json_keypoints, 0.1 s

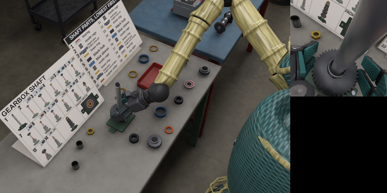R 695 157 87, 66 39 -64, 51 -86 0, 88. Base. Camera 48 746 1223, 41 -49 -77, -77 -64 0
{"arm": {"points": [616.3, 109.4, 164.0, 667.6, 202.9, 87.0, 722.9, 110.6, 86.9]}, "base": [0.0, 0.0, 0.000]}

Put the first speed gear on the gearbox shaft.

{"arm": {"points": [616.6, 109.3, 162.9, 663.1, 210.5, 85.8, 727.7, 102.7, 85.7]}}
